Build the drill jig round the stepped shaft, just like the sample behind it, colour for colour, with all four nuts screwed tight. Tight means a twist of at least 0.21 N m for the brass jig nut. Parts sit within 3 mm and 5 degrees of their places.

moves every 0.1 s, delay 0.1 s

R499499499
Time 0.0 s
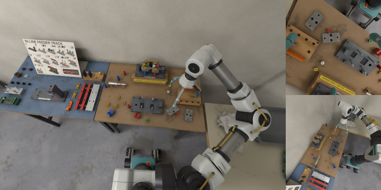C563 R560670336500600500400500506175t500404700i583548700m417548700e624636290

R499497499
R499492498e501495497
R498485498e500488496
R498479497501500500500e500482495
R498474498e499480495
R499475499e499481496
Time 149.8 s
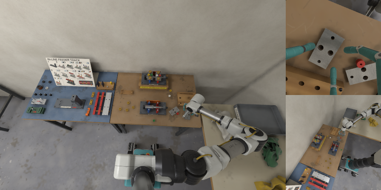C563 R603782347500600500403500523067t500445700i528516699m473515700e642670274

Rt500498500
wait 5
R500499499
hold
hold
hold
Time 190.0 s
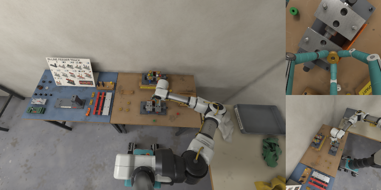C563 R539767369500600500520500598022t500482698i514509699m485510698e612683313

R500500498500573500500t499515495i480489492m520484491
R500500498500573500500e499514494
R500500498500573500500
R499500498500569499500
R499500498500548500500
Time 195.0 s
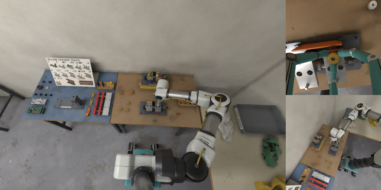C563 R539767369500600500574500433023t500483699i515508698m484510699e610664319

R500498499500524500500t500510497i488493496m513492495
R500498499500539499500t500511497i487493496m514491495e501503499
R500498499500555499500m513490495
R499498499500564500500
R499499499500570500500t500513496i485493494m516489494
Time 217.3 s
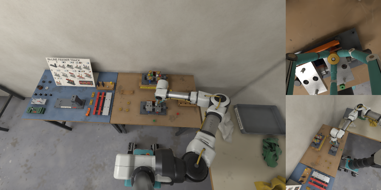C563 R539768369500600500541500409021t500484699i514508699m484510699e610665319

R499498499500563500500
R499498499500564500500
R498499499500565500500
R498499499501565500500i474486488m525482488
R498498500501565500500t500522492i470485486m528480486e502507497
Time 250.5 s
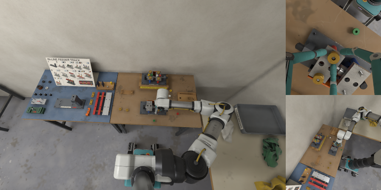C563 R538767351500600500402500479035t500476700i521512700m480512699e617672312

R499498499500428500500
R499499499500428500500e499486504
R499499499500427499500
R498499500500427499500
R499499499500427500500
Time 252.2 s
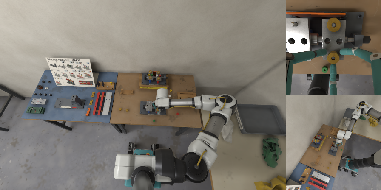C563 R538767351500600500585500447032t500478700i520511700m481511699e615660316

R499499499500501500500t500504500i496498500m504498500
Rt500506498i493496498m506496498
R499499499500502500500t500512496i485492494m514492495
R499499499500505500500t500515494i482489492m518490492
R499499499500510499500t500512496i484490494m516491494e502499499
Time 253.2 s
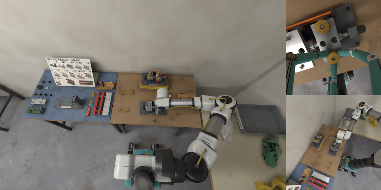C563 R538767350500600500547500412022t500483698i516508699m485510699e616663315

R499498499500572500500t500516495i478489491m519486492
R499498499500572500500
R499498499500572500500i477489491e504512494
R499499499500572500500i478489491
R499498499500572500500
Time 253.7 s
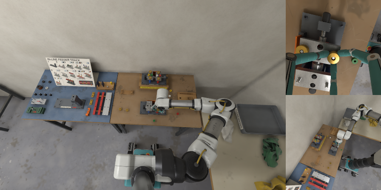C563 R538767350500600500446500416022t500483699i515508699m485509699e617669313

R499498499500572500500
R499499499500572500500e502511495
R499498499500572500500
R499498499500572500500
R499498499500572500500
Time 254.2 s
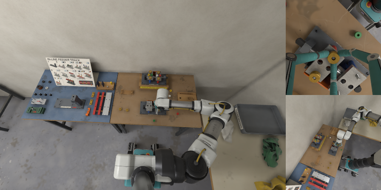C563 R538767350500600500400500507022t500483699i515508699m485509699e618674310

R499499499500572499500
R499499499500572499500t500515495i478490491m518486492e501513494
R499498499500572500500
R499498499501572500500
R499498499501572500500e501513493
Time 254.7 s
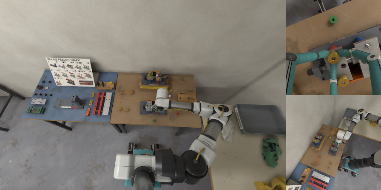C563 R538767350500600500459500591022t500483699i515509699m485509699e618681308

R499498499500572500500t500516495m519486491
R499499499500572500500
R499499499500572500500e500514493
R499498499500572500500
R499498499500572500500
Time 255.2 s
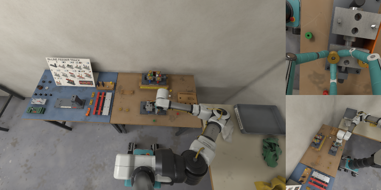C563 R538767350500600500560500580022t500483699i515509699m485509699e617687306

R499498499500568500500e499513493
R499498499501548499500
R499498499501525499500
hold
R499498499500502500500
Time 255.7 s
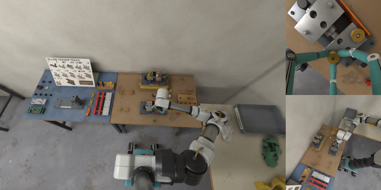C563 R538767351500600500598500518022t500483699i515509699m485509699e616691304

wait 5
R499497499
hold
hold
R499497499500497500500t500508497i489494496m510493496
R499497499500492500500t500501500i500500501m501500500
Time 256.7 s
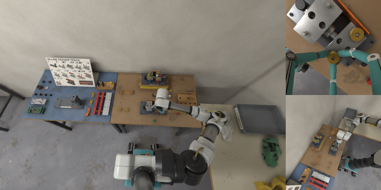C563 R538767350500600500598500518022t500483699i515509699m485509699e616691304

R499498499500478500500t500499500i501500500m499500500
R499498499500462500500t500499500i501501500m499501500
R499498499500446500500t500498499i501501499m499501499
R499499498500436500500t500498500i502501500m499501500e504484505
R499499498500430500500t500498500i502501500m498501500
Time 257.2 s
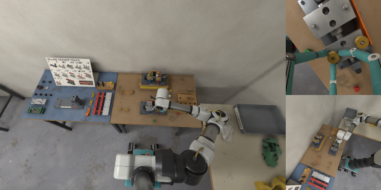C563 R538767351500600500579500561027t500480698i517510699m482510699e617688305

R499499499500428500500t500498500i503501500
R499499499500427500500t500498500m498501500e503483505
R499499499500428500500i502501500
R499499499500428500500t500499501
R499499499500428500500
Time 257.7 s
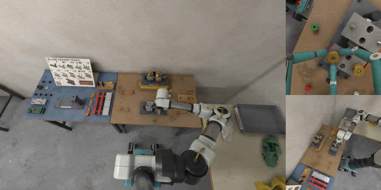C563 R538767351500600500484500599034t500477699i520512699m480511699e618681308

R499499499500427499500e501484506
R499499499500427499500
R499498500500427499500m500501501
R499499499500428500500
R499499499500428500500e501484504
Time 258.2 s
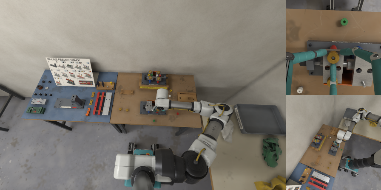C563 R538767351500600500405500532035t500476700i521512699m479512699e618675311

R499499499500428500500
R499498499500427499500
R498499499500427499500
R499499499500427499500
R499499499499428500500
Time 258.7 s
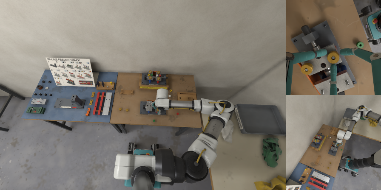C563 R538767351500600501427501432035t500476700i521512699m479512700e617669313

R499498500500428500500e499485504
R499499499500428500500
R499499499500427500500
R499499499500427500500
R499499499500428500500e499485503
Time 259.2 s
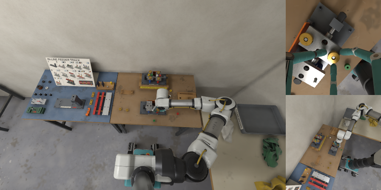C563 R538767350500600500526500403035t500476700i521512699m479512700e616663315

R499498499500432500500
R499498499500452500500
R499499499500474500500
hold
hold
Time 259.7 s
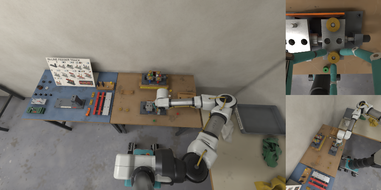C563 R538767351500600500585500447035t500476700i521512699m479512700e615660316

hold
Rt500503500i498499500m503498500
R499499499500501500500t500505500i496498500m505497500
Rt500505500m505497500
Rt500504500i496498500m503498500
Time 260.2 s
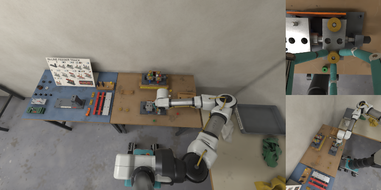C563 R538767351500600500585500447026t500481700i517510699m483510700e615660316

R499499499500501499500t500503499i496498499m505497498
R499499499500502499500t500508497i491495497m511493496
R499499499500505500500t500511496i488493495m514491494
R499498499500511500500t500510497m513492495
R499498499501524500500i487493496m513491495
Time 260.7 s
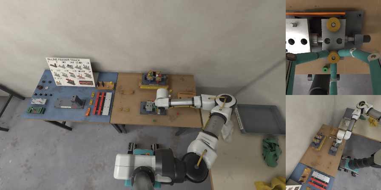C563 R538767350500600500582500442023t500483699i516509699m485509699e615660316

R499498499501539500500t500511496i486493495m514491494
R499498499500554500500m515490494
R499498499500564500500e504511495
R499498499500570500500t500513496i484492494m516489494
R499498499500572500500i482491494m517489493
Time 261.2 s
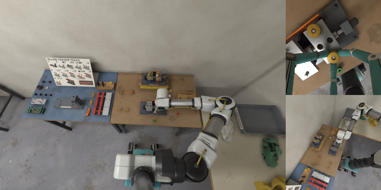C563 R538767350500600500518500402022t500483699i516509699m486509699e616664314

R499498499500572500500t500514495i481491493m518488492e503511495
R499498499500572500500t500516494i479489491m520487491
R499499499500572499500m521486491
R499498499500572500500t500516495i479489492
R499498498500572500500
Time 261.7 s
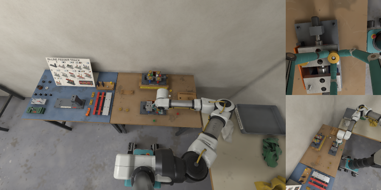C563 R538767350500600500422500437022t500483698i515508699m486509699e617670312

R499498498501572500500e503511494
R499498499500572499500
R498498499500572500500
R498498499500572500500
R499498499501572500500
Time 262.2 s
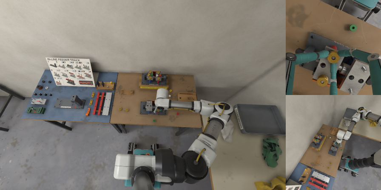C563 R538767350500600500408500538022t500483698i515508699m485508699e618676310

R499498499500572500500e501512494
R499498499500572500500
R499499499500572500500
R498499499500572500500
R498498499501572500500e501513493
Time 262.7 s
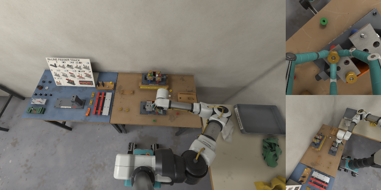C563 R538767351500600500489500599022t500483698i515508699m485509699e617683308

R498498499501572500500
R498498499500572500500
R499498499500572500500e500514493
R499499499500572500500
R499499499500568500500
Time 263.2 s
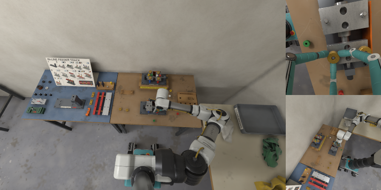C563 R538767350500600500582500557022t500483698i515509699m485508699e617689305

R498498499500549500500
hold
hold
hold
R499498499
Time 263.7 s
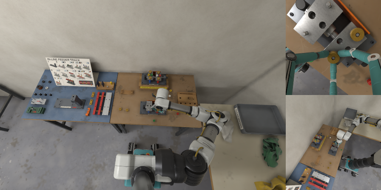C563 R538767350500600500598500518022t500483698i515509699m485509699e616692304

Rt500512496i485491494m516490493
R499498499500497500500t500504499i495497498m506496498
R499498499500492500500t500499500i501500500m499500500
R499499499500478500500t500499500i501501500m499501500e503491502
R499499499500462500500t500498500i501501500m499501500
R499499499500446500500t500498500i502501500m499501500
R499499499500436500500t500497500i502501500m498502500
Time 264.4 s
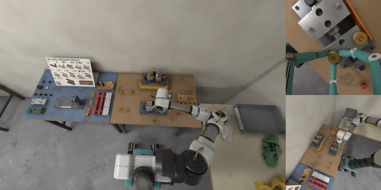C563 R538767351500600500589500546027t500481699i517511699m482510700e617689305

R499499499500430500500t500499500e504483505
R499499499500428500500t500499500i501500500m498501500
R499499499500428500500t500498500i502500500
R499499499500428500500t500498501
R499499499500428500500e503484505
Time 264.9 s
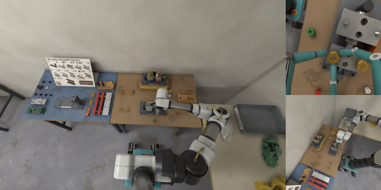C563 R538768351500600500506500600033t500477699i520511699m480511700e617683308

R499498499500427500500
R499499499500427500500
R499499499500428500500e502484504
R499499499500428500500
R499498499500428500500
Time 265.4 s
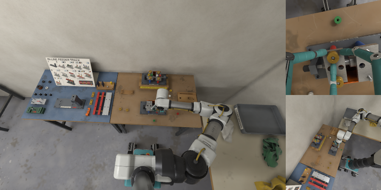C563 R538767351500600500415500552034t500477700i520511699m480511700e618676310

R499499499500427499500
R499499499500427499500e500485505
R499499499500427499500
R499498500500428500500
R499498499500428500500
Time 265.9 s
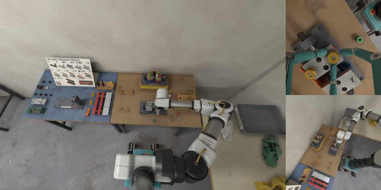C563 R538767351500600500414501449034t500477700i520511699m480511700e617670313

R499499499500428500500e500486503
R499499499500428500500
R499499499500428499500
R499499499500427500500
R499499499500427500500e498485504
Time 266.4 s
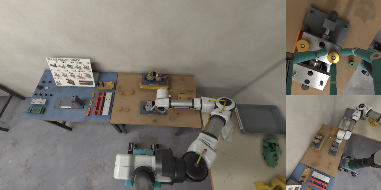C563 R538767351500600500504500400034t500477700i520511699m480511700e616665314

R499499499500427500500
R499499499500432500500
R499498499500452500500
R499498499500475500500
hold
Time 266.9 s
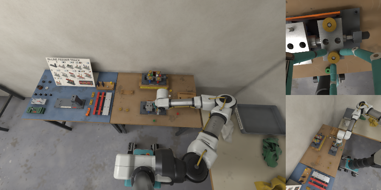C563 R538767351500600500583500444034t500477700i520511699m480511700e615660316

hold
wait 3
R499500499
hold
hold
hold
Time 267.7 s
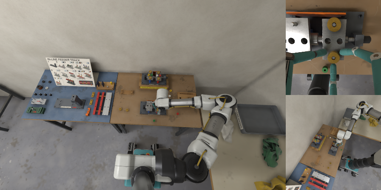C563 R538767350500600500585500447034t500477700i520511699m480511700e615660316

Rt500503500i498499501m503499500
Rt500509500i494497501m507496500
Rt500502500i499500500m502499500
R499499499500501499500t500509497i489494496m511494496
Rt500518493i477487490m523486490
R499499499500502500500t500528489i466480484m534480483
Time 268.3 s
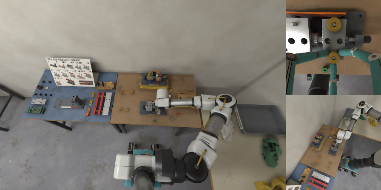C563 R538768350500600500584500446024t500482699i516510699m485509699e615660316

R500499499500505500500t500527489i466480484m534480483
R500498499500510500500m534481483
R499498499500524500500i468480484
R499498499500539500500
R500499499501554500500t500523491i470484486m529482486e503508496
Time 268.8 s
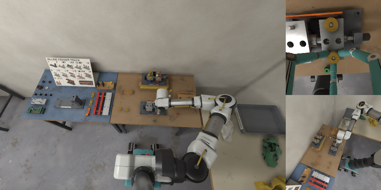C563 R538768350500600500573500432021t500484698i516508699m487509699e616662315

R500499499501562500500t500518494i475489490m521484490
R500499499501567500500t500519493i474488489m523483489
R500499499500569500500t500522492i470486487m527481487
R499499499500570500500t500518494i476489490m522484490
R499499499500570500500t500520493i474488489m524483489e503512495
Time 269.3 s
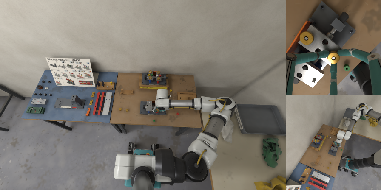C563 R538768351500600500488500401021t500483698i516508699m486509699e617667314

R499499499500570500500t500522492i471486487m527481487
R499499498500570500500t500524491i469485486m529480485
R499499498500570500500t500526490i466483484m532478483
R499499498500570500500e502513494
R499499498500570500500
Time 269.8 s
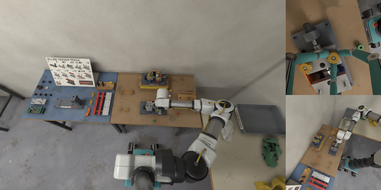C563 R538768350500600500408500460021t500483698i515508699m486509699e618672311

R499499498500570500500
R498499499500570500500e501512495
R498499499500568500500
R498499499500561500500
R498499499500552500500
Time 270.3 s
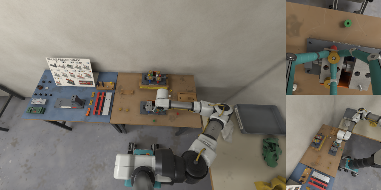C563 R538768351500600500419500558021t500483698i515508699m486509699e618678309

R498499499500541500500
R498499499500533500500
R498499499500527500500
R498499499500523500500
R498499499501521500500e501501498
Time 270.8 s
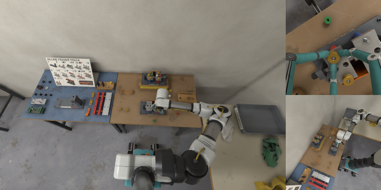C563 R538768351500600500462500593021t500484698i515508699m486509699e617682308

R498499499501520499500
R498499499500519500500
R498499499500518500500i465484484m532477483
R498499499500518500500
R498499499500517500500
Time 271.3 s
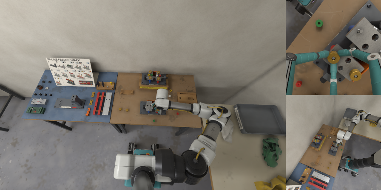C563 R538768351500600500490500600021t500483698i515508699m486509699e617683308

R498499499500517500500
R498499499500516500500
R498499499500515500500
R498499499500514500500
R498499499500513500500
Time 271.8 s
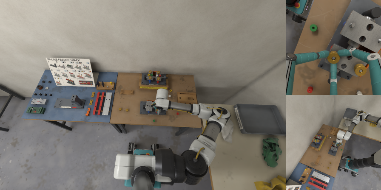C563 R538768351500600500515500599021t500484698i516508699m486509699e617684307

R498499499500513500500i465486484m531475483
R498499499500512500500
R498499500500512500500
R498499500500511500500
R498499499500510500500i463487483m530473482
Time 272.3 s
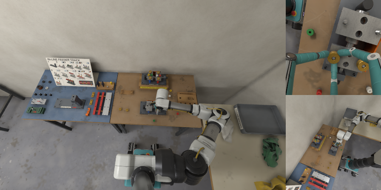C563 R538768351500600500532500595021t500484698i516507698m487510699e617686307

R498499499500509500500
R498499499501508500500i463489483m529472482
R499499499501506500500e502498499
hold
hold
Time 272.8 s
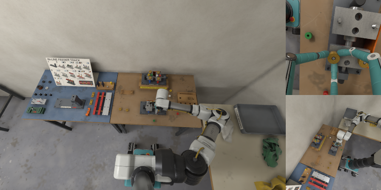C563 R538768351500600500543500590021t500484698i516507698m487510699e617686307

Ri462490484m529471482
hold
hold
R499499500500503500500m529470482
R499499500500505500500
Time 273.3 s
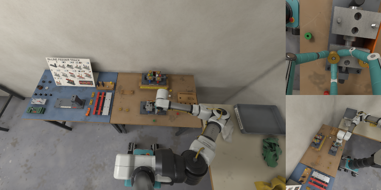C563 R538768351500600500543500590021t500484698i515507698m486509699e617686306

R499499499500506500500
R499499499500506500500
R499499499500506500500
R499499499500506500500
hold
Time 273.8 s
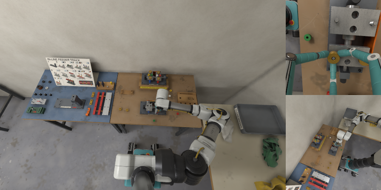C563 R538768351500600500550500587021t500484698i515508698m486508699e617686306

R499499499500503500500
hold
hold
R499499499500503500500i463490484
R499499499500505500500
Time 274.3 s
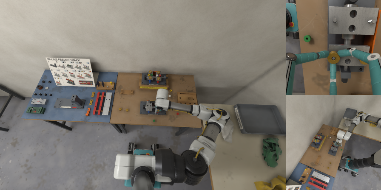C563 R538768350500600500552500585021t500484698i515508698m485508699e617686306

R499499499500506500500
R499499500500506500500
hold
hold
hold
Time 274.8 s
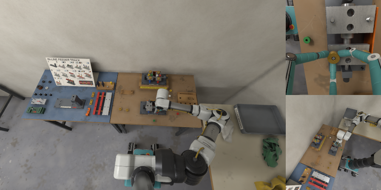C563 R538768351500600500558500582021t500484698i515508698m485508699e617687306

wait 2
Rt500513496i481494494m516486493
Rt500501500i500500501m500500501
Rt500499500i501501500m499500500
R498499499t500499500i501501500m499500500
Rt500499499i501501499m498500499
Rt500498500i502502500
Rt500494500i504503500m494503500
R499499499t500494501i504503501
hold
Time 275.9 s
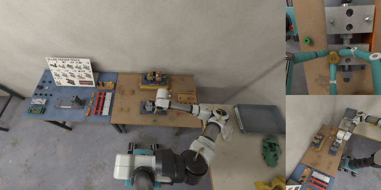C563 R538768351500600500558500581034t500477698i520511699m480511699e617687306

hold
Ri501501500m500501500
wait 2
Rt500505500i495497500m504498500
Rt500510500i490494500m509495500
Rt500511500i490494500m510494500
